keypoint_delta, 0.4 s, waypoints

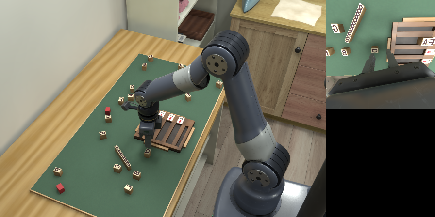R -43 1000 865, 0 100 1, 11 -1 99, 35. Base. Camera 1079, 0 70 72, 100 -1 0

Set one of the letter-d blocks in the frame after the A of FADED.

R496515478488499503512500497 B500500500
